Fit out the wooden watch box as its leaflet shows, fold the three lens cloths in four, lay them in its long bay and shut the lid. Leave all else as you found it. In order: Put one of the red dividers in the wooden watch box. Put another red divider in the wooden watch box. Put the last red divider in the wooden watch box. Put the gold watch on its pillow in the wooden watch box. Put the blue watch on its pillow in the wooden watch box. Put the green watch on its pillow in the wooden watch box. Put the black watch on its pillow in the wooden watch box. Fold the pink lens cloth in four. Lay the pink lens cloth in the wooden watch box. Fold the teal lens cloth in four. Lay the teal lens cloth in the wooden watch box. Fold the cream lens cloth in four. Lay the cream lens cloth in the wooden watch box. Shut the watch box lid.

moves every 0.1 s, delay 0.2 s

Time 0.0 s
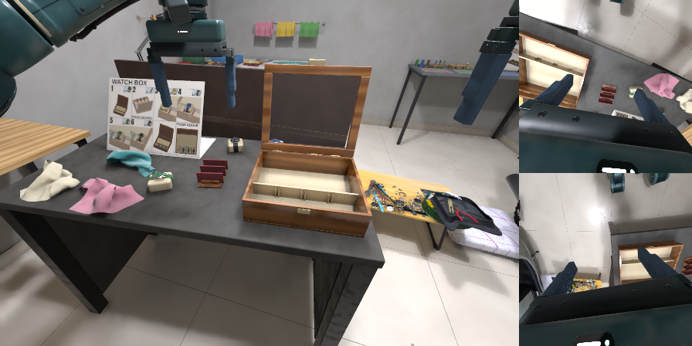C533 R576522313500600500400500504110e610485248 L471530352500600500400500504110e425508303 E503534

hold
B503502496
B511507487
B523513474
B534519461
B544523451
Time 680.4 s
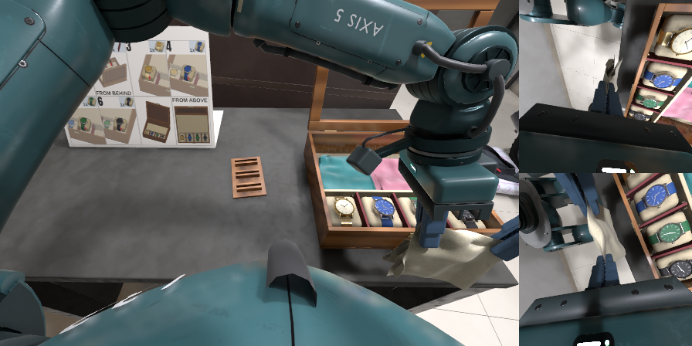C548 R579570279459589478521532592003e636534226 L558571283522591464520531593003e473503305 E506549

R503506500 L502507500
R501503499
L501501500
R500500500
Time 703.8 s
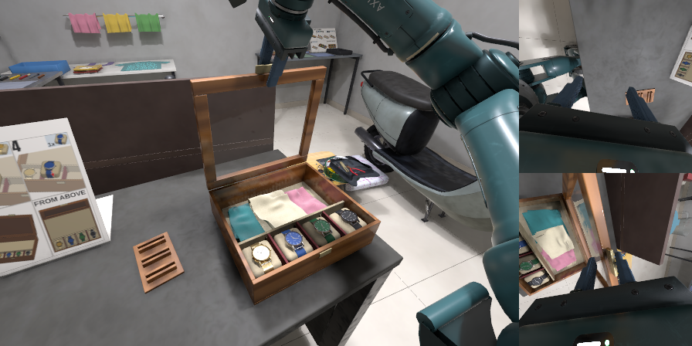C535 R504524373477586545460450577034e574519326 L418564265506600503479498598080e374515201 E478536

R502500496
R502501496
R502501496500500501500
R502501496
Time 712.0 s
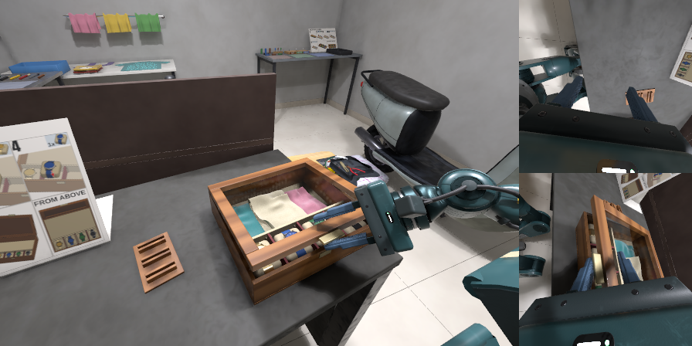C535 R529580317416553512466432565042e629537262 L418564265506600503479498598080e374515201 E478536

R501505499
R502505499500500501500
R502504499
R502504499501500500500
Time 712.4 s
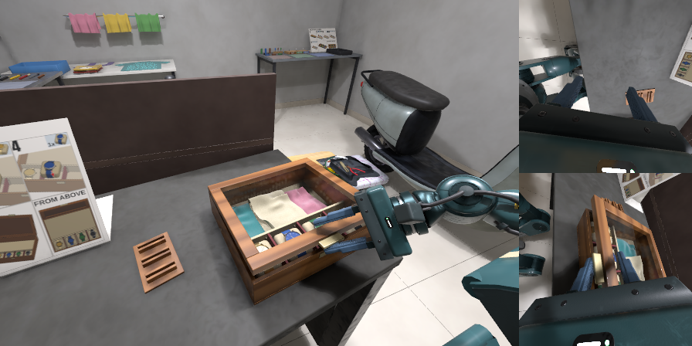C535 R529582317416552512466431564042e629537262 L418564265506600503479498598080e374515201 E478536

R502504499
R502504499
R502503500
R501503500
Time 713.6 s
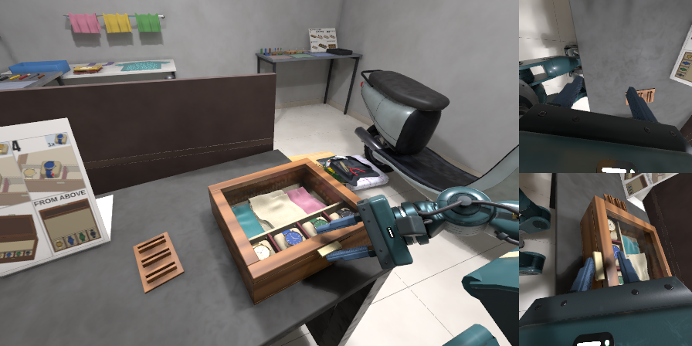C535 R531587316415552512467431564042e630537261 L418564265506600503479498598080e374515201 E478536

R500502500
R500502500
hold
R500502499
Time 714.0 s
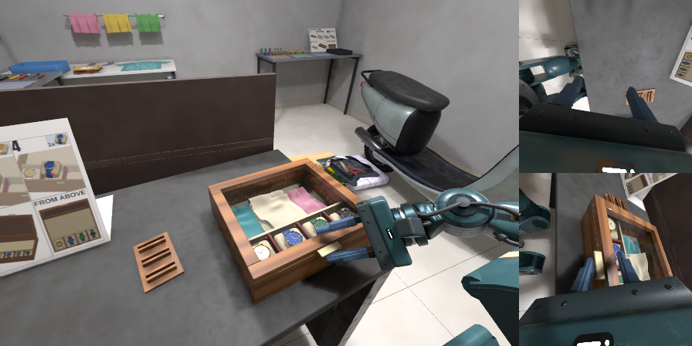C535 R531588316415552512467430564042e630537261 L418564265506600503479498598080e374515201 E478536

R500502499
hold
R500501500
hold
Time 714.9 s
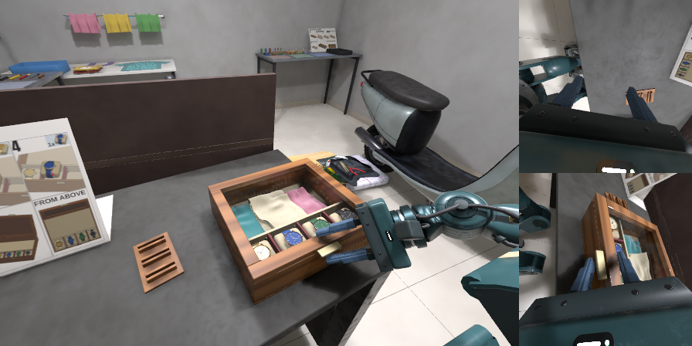C535 R531589316415552512467431564042e629537261 L418564265506600503479498598080e374515201 E478536

R512492498e501505482
R514492498e499504483
R514492498500500500503
R514490499
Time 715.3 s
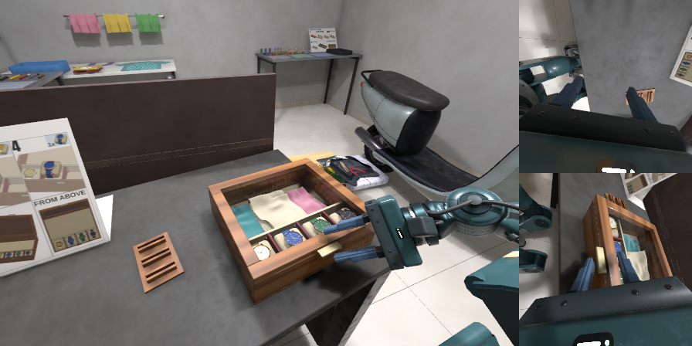C535 R535586316415552512467431564042e630538256 L418564265506600503479498598080e374515201 E478536

R515487500500500500508
R517484502
R519481503500500500509
R520479504
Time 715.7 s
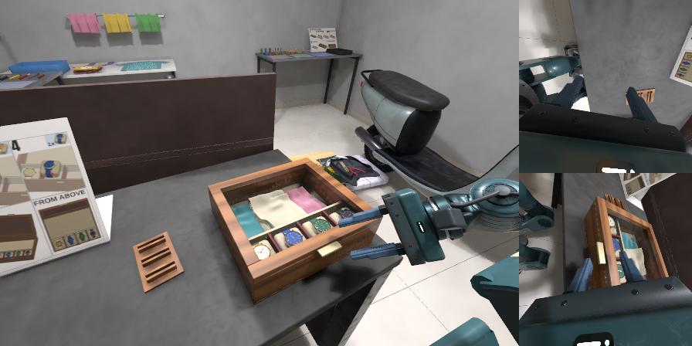C535 R541581315415552512467431564053e630537249 L418563265506600503479498598080e374515201 E478536

R519478504500500500508
R519478504
R519478504500500500507
R518480504
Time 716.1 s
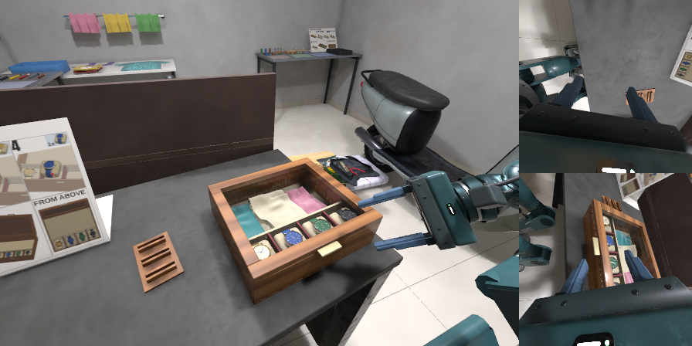C535 R549573317416552513467430564069e629537243 L418563265506600503479498598080e374515201 E478536

R516482503500500501503
R513486502
R509491502
R504495501
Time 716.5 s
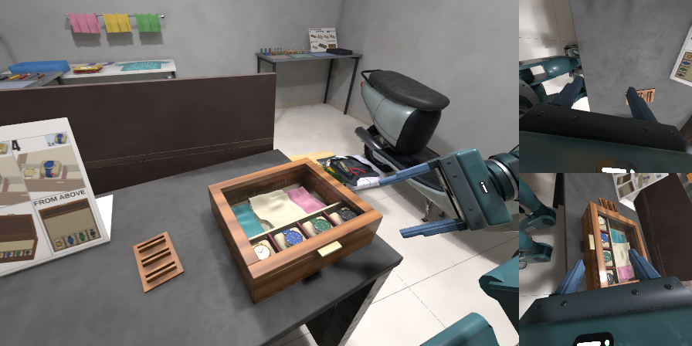C535 R557564318415552513467430564079e629538241 L418563265506600503479498598080e374515201 E478536

hold
hold
hold
hold
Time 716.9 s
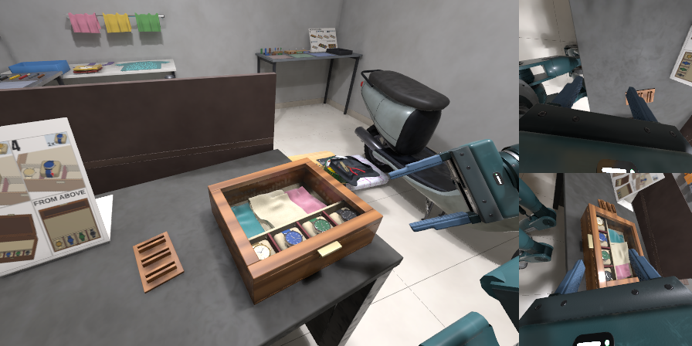C535 R560561319415551513467430564079e629538241 L418563265506600503479498598080e374515201 E478536

hold
hold
hold
hold
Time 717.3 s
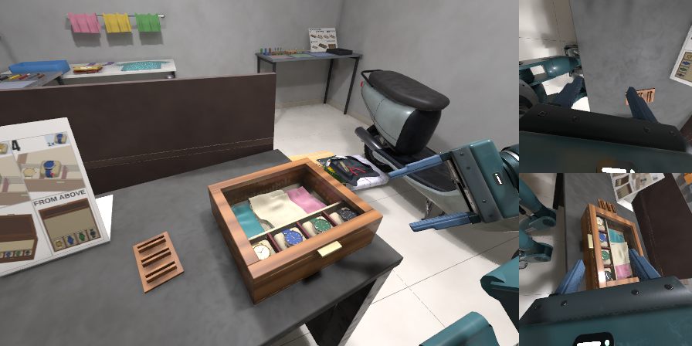C535 R559561319415551513467430564079e629538241 L418563265506600503479498598080e374515201 E478536

hold
hold
hold
hold
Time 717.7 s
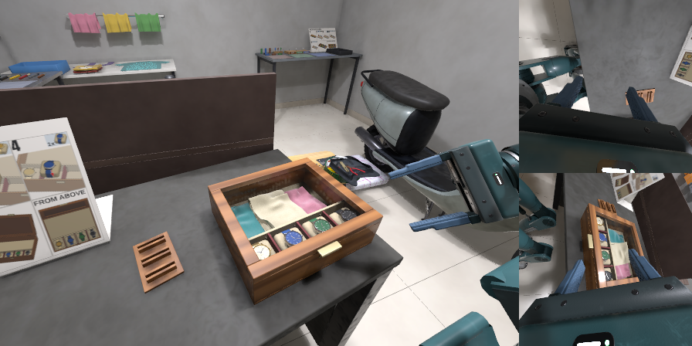C535 R559561319415551513467430564079e629538241 L418563265506600503479498598080e374515201 E478536

done
